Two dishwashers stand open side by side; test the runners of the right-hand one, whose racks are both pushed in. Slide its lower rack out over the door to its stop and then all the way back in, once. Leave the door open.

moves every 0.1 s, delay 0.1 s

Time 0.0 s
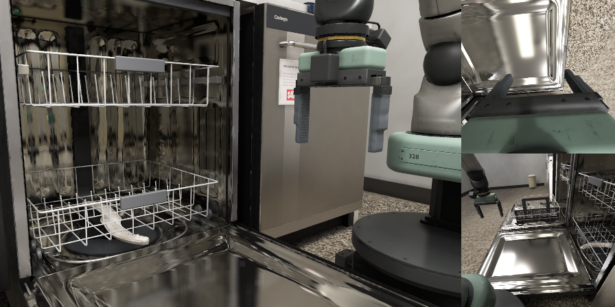C509 R538516375500600500564500423110e583396424

hold
R497501503501500501500
R493503509502500501500
R487506516503500502500
R481509522504500504495
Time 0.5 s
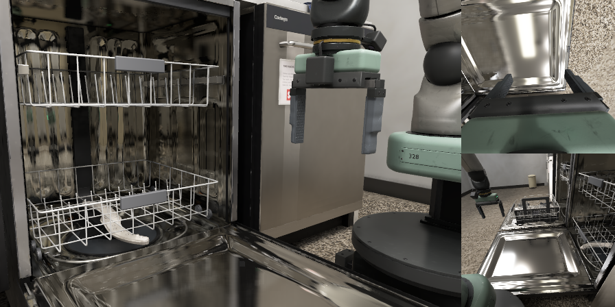C509 R536517378499600502564502423110e583396424

R476512528506500505500
R471514534507500506500
R467514537508500506500
R467514538508500506495
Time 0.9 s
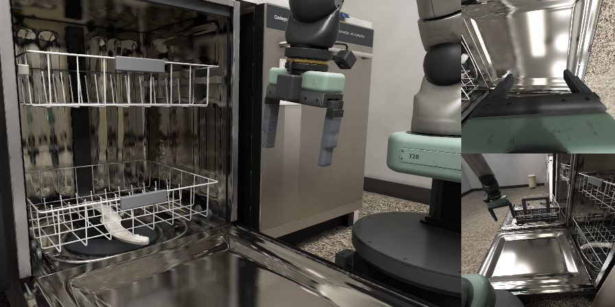C509 R522523393490599513563516424105e578400423

R467515538508500507500
R467515538508500507500
R467514538508500507500
R467514538508500507495
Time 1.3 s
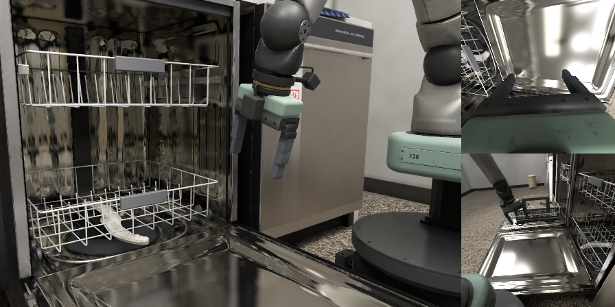C509 R509529408482596523561529426100e573403421

R467514538508500507500
R467514538508500507500
R467514538508500507500
R467515537508500507495
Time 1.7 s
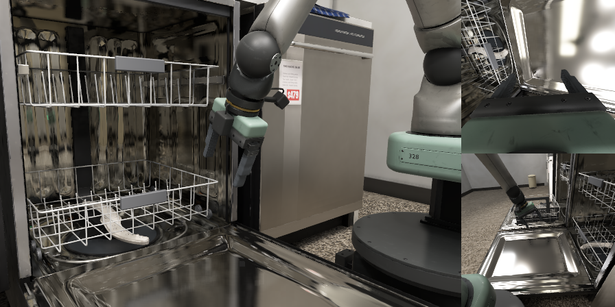C509 R495535425473590534557544431095e567410417

R467515537508500507500
R467515538508500507500
R467514538508500507500
R467514537508500507496
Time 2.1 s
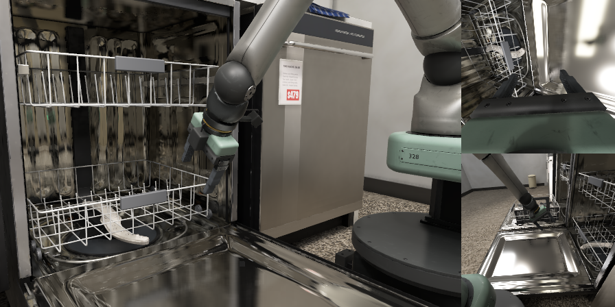C509 R480542441464582544552557437090e559421411

R467515537508500507500
R468516537508500507497
R468516537508500507500e482542492
R468516536508500507500e482545495
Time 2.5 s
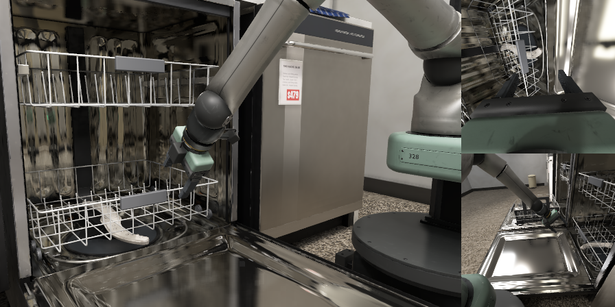C509 R464549460456571555545570445083e548442406

R469516535506500506500e482543501
R472516532504500504500e483535510
R477515527e484526517
R482513521e487518518
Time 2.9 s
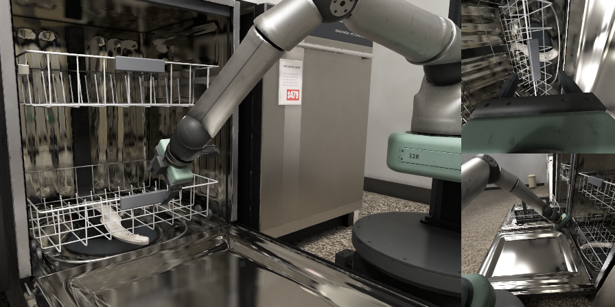C509 R453556472452565560541576450083e542454408

R487509515500499501500e490513514
R492506509
R495503504
hold
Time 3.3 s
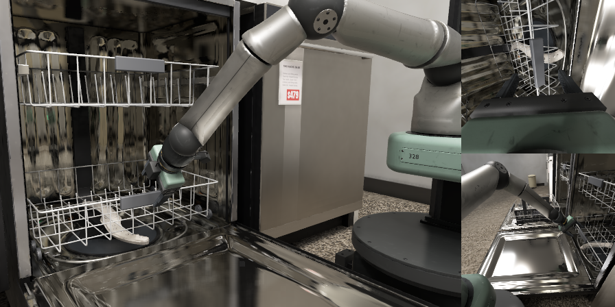C509 R448559478452564559541577451083e537460415

hold
R500500500500500500496
R497504504
R494509508500500500493
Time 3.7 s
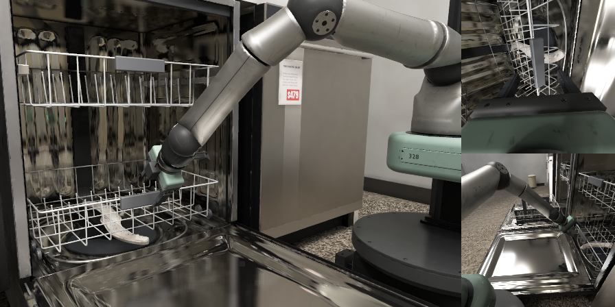C509 R448559478451564559541577451079e537461415

R492514512
R489516515500500500493
R488518516
R488518516500500501496
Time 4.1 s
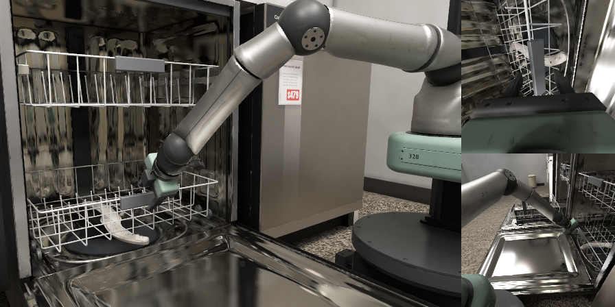C509 R443566484452564559541577451065e534466421

R489516514
R491513512
R493509509
R496505505
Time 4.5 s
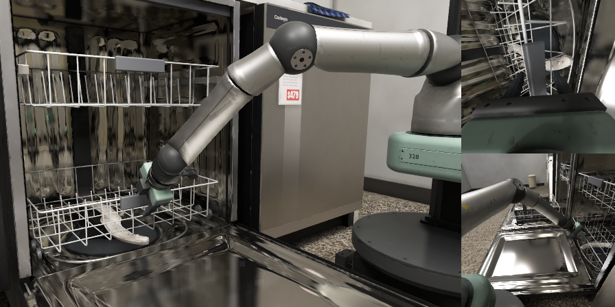C509 R439572490451564560541577451061e531475429

R498503502
R499501501
hold
R500499500500500500460
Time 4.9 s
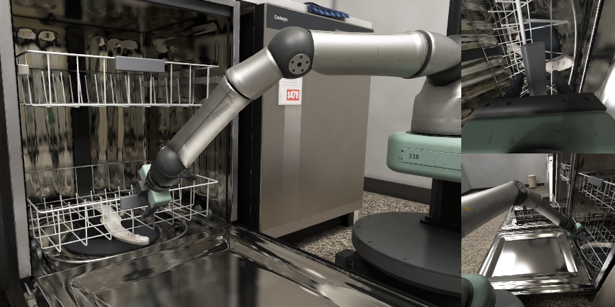C509 R438573491451564559541577451061e530477431

R500499499500500500460
R500500500500500500460
R500500500500500500490
R500500500500500500490
R500500500500500500490
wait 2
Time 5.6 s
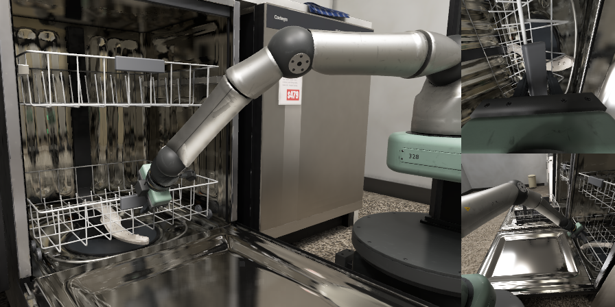C509 R438573491451564559541577450036e530476431

hold
R500500500500500500500
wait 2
R505500494
R510500487
R517500479
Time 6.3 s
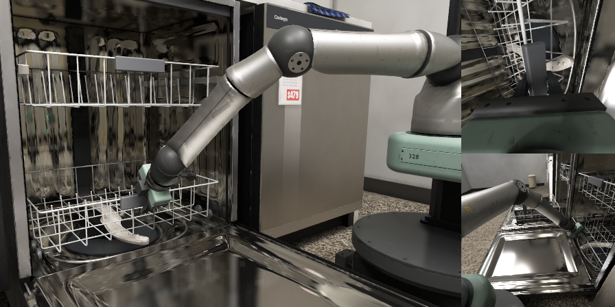C509 R439573490452565559541576450036e531476430

R523500472
R529500464
R533500460
R534500458
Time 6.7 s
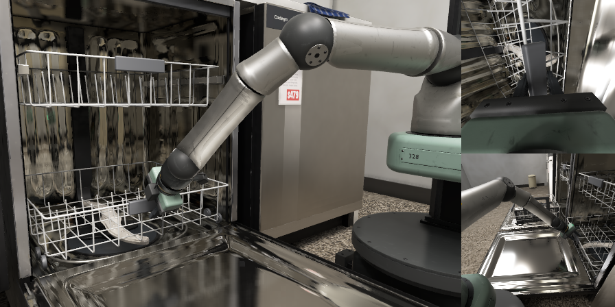C509 R450573476451565558541576450036e538472409

R534500458
R534500458
R534500458
R534500458
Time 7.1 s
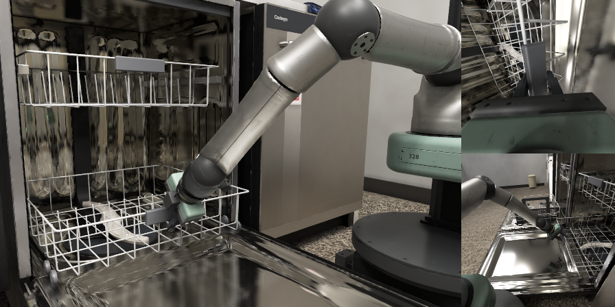C509 R463573460451565558541576450036e548471395

R534500458
R534500458e530493472
R534500458
R534500458
